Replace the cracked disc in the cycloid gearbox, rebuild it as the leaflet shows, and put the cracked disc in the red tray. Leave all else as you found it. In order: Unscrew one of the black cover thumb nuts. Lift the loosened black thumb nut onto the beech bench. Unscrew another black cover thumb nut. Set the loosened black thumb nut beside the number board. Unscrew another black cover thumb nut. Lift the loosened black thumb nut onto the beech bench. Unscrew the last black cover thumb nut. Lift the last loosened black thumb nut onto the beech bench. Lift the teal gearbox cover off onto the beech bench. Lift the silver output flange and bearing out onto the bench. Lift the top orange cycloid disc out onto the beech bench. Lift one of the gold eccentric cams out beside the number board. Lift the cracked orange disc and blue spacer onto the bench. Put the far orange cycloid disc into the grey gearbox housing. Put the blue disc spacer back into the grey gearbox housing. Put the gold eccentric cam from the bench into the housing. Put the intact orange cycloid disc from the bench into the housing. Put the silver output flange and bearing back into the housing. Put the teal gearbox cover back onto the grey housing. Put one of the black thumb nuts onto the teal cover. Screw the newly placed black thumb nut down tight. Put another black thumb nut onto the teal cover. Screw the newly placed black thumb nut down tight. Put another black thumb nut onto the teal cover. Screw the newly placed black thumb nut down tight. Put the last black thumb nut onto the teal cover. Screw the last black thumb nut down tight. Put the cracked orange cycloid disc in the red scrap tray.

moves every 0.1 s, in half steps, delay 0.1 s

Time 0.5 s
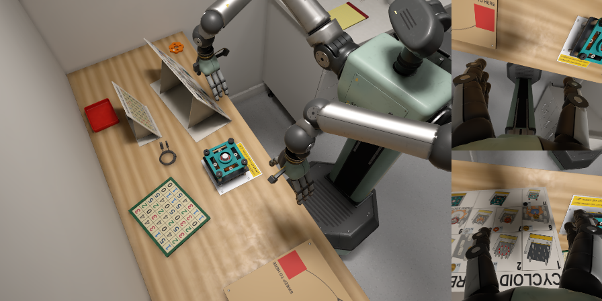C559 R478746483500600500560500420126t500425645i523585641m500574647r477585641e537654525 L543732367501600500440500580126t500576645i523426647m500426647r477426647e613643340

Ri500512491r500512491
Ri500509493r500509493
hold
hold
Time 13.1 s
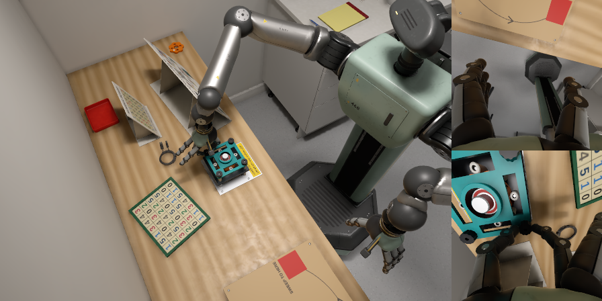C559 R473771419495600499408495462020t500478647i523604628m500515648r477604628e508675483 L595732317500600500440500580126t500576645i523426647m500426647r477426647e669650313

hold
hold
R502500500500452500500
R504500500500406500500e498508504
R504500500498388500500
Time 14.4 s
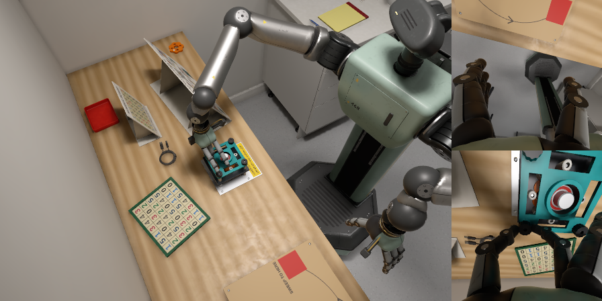C559 R474771419504600497569495427019t500478646i523604628m500515647r477604628e508675482 L595732317500600500440500580126t500576645i523426647m500426647r477426647e669650313

R502498502500388500500e498500478
R502500502498388500500
R502500502498386500500e500498480
R502498502500384500500
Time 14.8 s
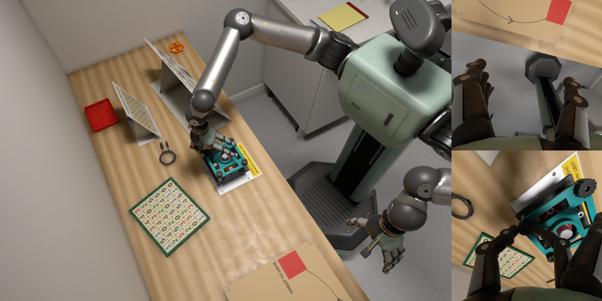C559 R474771419506600501600494503019t500478646i523604628m500514647r477604628e508674479 L595732317500600500440500580126t500576645i523426647m500426647r477426647e669649313

R502500502500386500500e502496480
R502500502498388500500e501498488
R502498502498384500500e501498490
R502498502500388500500e499502490
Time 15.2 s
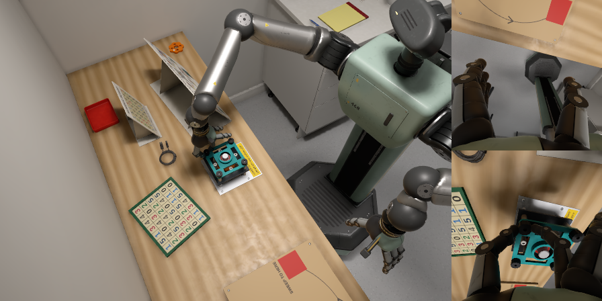C559 R474771420504600504563494577019t500478646i523604628m500514647r477604628e509672476 L595732317500600500440500580126t500576645i523426647m500426647r477426647e669650313

R502500502500388500500
R502500500500384500500e500500498
R502498500498386502500e498508504
R502498500498386500500
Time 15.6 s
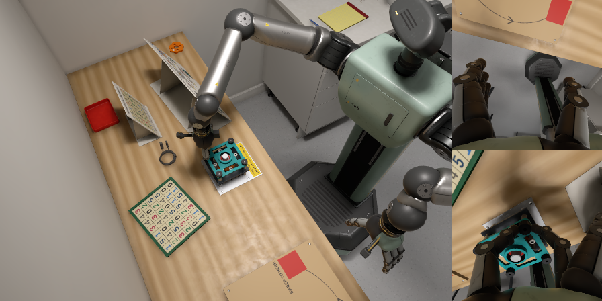C559 R473771420499600506484494599019t500478646i523604628m500515647r477604628e509671476 L595732317500600500440500580126t500576645i523426647m500426647r477426647e669649313

R502498500500386500500
R502498500500386500500e497506508
R502498500498392500500
R502500500498434500500
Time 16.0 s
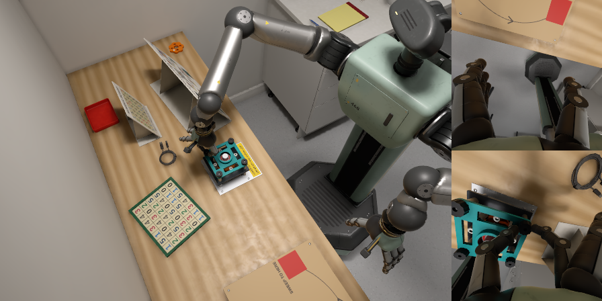C559 R473771420496600504416495553019t500478646i523604628m500515647r477604628e509671478 L595732317500600500440500580126t500576645i523426647m500426647r477426647e669650313

hold
hold
hold
R504498500500500500500t500501500m500499500
R504498500500508500500t500499500m500499500
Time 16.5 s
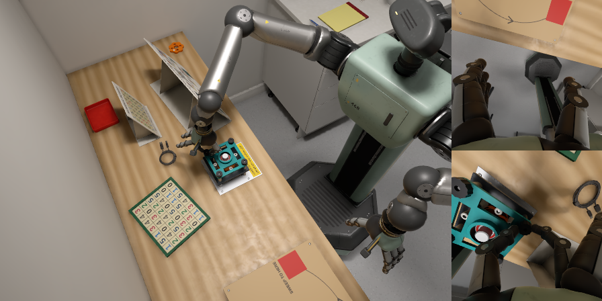C559 R473771419495600502407495536019t500478646i523604628m500515647r477604628e509671479 L595732317500600500440500580126t500576645i523426647m500426647r477426647e669650313

R504496502500548500500m500500499
R504496504500592500500t500499500m500499499
R504494502500614500500t500499500m500500499
R502494502502616500500t500498500
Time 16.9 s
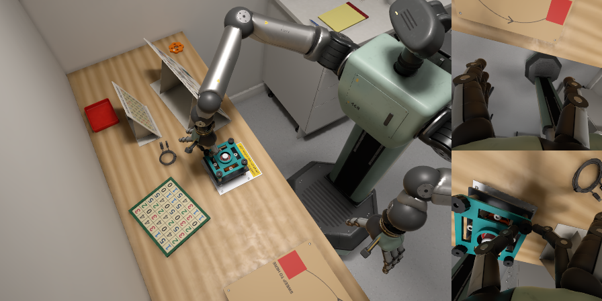C559 R473771420496600504425495566023t500477646i523604628m500517648r477604628e508673479 L595732317500600500440500580126t500576645i523426647m500426647r477426647e669650313

R502494500502616500500t500495500m500505500
R504496500500618500500t500492499i500499501m500510500r500499501e497510490
R504498502500616500500t500494499e501496490
R504498502502618500500t500497499m500506499 L502498502
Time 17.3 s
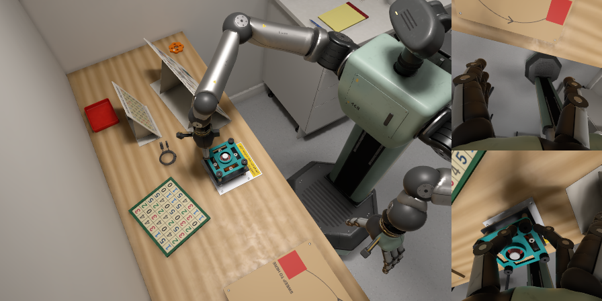C559 R474770420500600506501494600030t500473646i523604628m500521647r477604628e507677478 L595732317500600500440500580126t500576645i523426647m500426647r477426647e669650313

R504498500502614500500t500501499m500502499e499504494
R504500500500618500500t500503500
R502498498500618500500e498508504
R502498500500616500500e500502504
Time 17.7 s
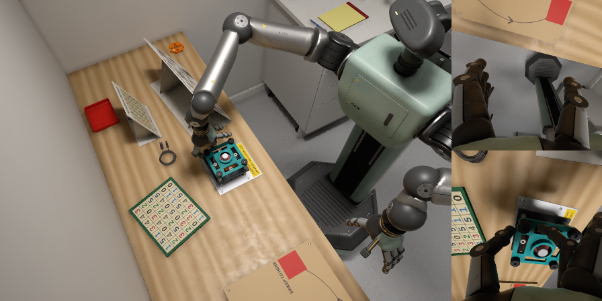C559 R474770419504600504578494562038t500471645i523603629m500526646r477603629e507677478 L595732317500600500440500580126t500576645i523426647m500426647r477426647e669650313

R502496500500614500500
R502498500500614500500e499506510
R502500500502618500500e499502508
R500498498500616500500
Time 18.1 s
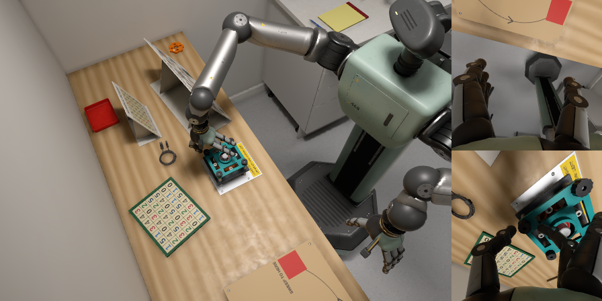C559 R474770419505600499598495480036t500472645i523603629m500526646r477603629e507678481 L595732317500600500440500580126t500576645i523426647m500426647r477426647e669650313

R500498500500614500500
R500500502500616500500e499508508
R500498500500618500500e502496504
R502496500500616500500
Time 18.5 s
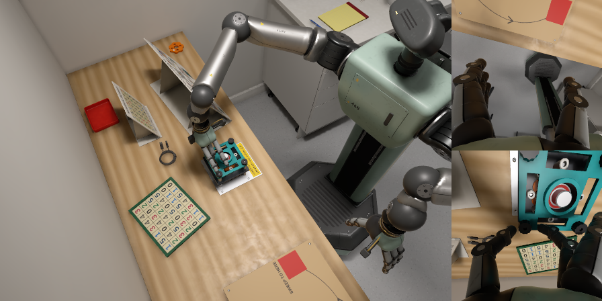C559 R474770419502600496548496412036t500473645i523603629m500526646r477603629e507680485 L595732317500600500440500580126t500576645i523426647m500426647r477426647e669650313

R502496500500618500500e500502502
R500500502500618500500e500498496
R500500500500614500500e501496492
R502502502500616500500e499498488
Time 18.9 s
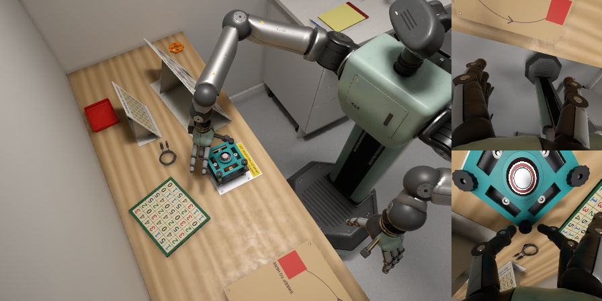C559 R473770419498600496464495407036t500473645i523603629m500526646r477603629e507680486 L595732317500600500440500580126t500576645i523426647m500426647r477426647e669650313

R500504502500616500500
R502504504500608500500e495512487
R502502504500568500500
R502498502500522500500
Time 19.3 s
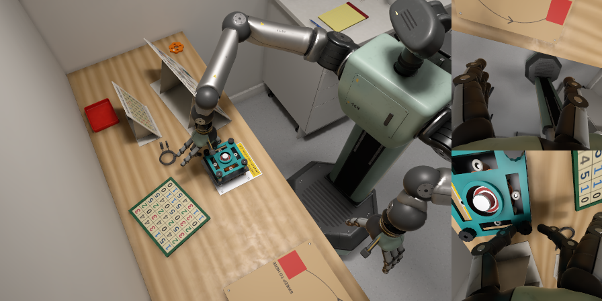C559 R473771419495600499406495466036t500473645i523603629m500526646r477603629e506681485 L595732317500600500440500580126t500576645i523426647m500426647r477426647e669650313

R502498502500504500500
hold
R502498500t500506500i500501499m500490500r500501499
Rm500488501
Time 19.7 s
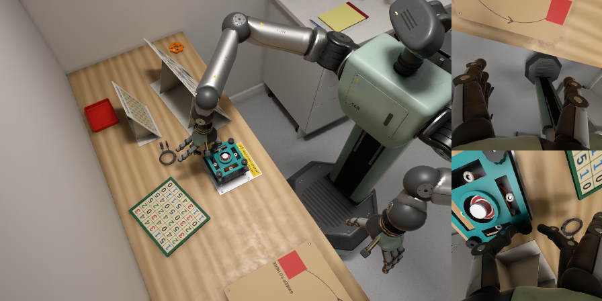C559 R473771419495600500403495476036t500473645i523603629m500526646r477603629e506681484 L595732317500600500440500580126t500576645i523426647m500426647r477426647e669650313

Rm500488500
hold
Rt500504499m500494499
Rt500506499m500491498
Rt500507498m500488497
Rt500508497m500485495
Rt500509497m500483494
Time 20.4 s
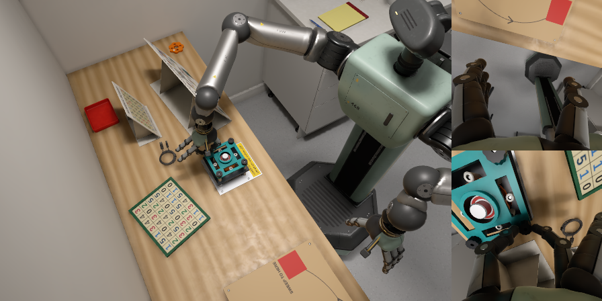C559 R473771419495600500403495476020t500478645i523604628m500515648r477604628e506681484 L595732317500600500440500580126t500576645i523426647m500426647r477426647e669650313

Rt500510496m500482492
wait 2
R504498500500452500500
R504498498498404500500e504486502
R504498498498388500500
R504498498500384500500
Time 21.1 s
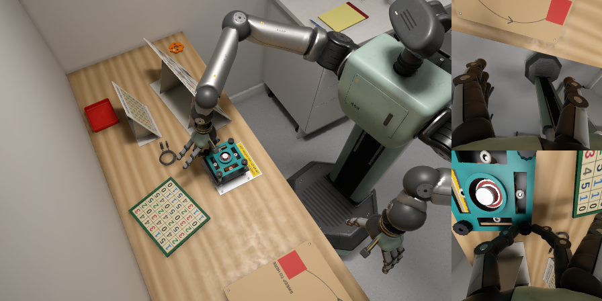C559 R473771419496600497423495437020t500478645i523604628m500515647r477604628e507680485 L595732317500600500440500580126t500576645i523426647m500426647r477426647e669650313

R504498500500382500500
R504498500500382500500e505482490
R504498500500384502500
R504498500500384502500
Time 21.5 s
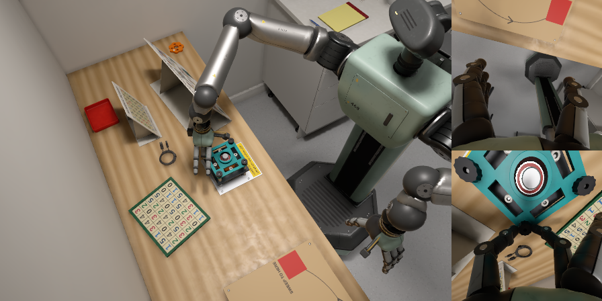C559 R474771419500600495500495400020t500478645i523604628m500515647r477604628e508677485 L595732317500600500440500580126t500576645i523426647m500426647r477426647e669650313

R504498502500386500500
R504498502500382500500
R504498502500386500500
R504498502500384500500e498502480
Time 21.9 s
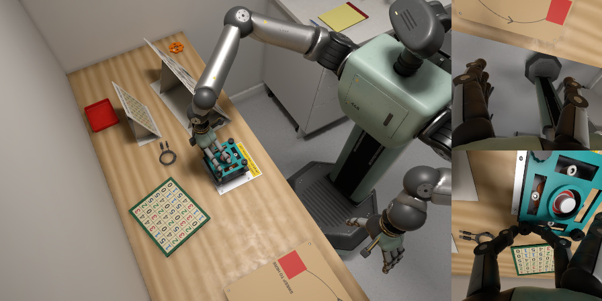C559 R474771419504600497576495435020t500477645i523604628m500514647r477604628e508674482 L595732317500600500440500580126t500576645i523426647m500426647r477426647e669650313

R504498502498384500500
R502498502498384500500e498502480
R502498502500384500500
R502498502500382502500e500498480
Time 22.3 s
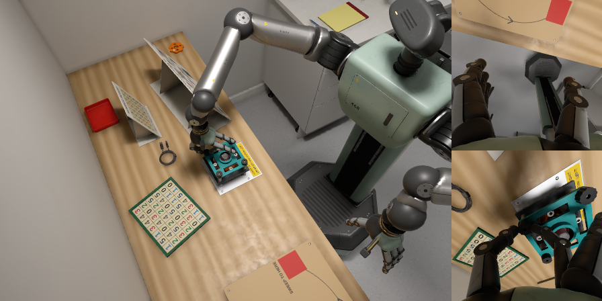C559 R474771419505600501599494515020t500477645i523604628m500514647r477604628e508673479 L595732317500600500440500580126t500576645i523426647m500426647r477426647e669650313

R502498502500386502500
R502498502500386500500e501500490
R500498502500384500500
R500498502498382500500e499502494
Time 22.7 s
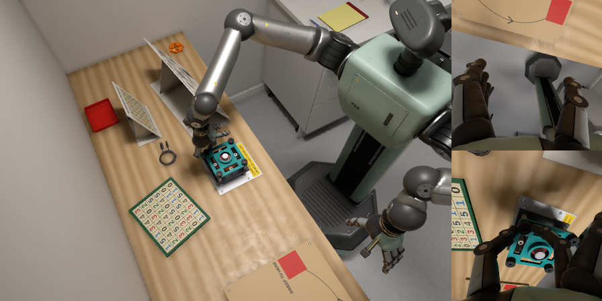C559 R474771420503600505553494585019t500477645i523604628m500514647r477604628e509672476 L595732317500600500440500580126t500576645i523426647m500426647r477426647e669650313

R502498500498384500500
R502498500500384500500e498506500
R500498500500386502500
R500498498498384500500e499504508
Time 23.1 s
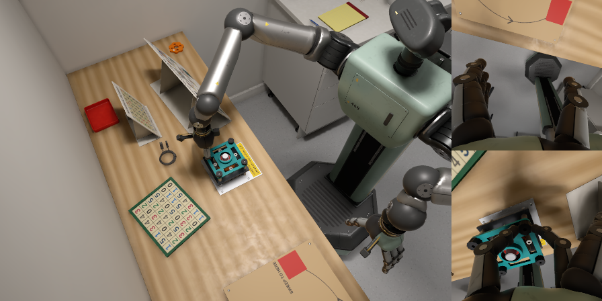C559 R473771420499600506470494595019t500477645i523604628m500515647r477604628e509672476 L595732317500600500440500580126t500576645i523426647m500426647r477426647e669650313

R502498498498384500500
R502498498500392500500
R502498498500432502500
R504498500
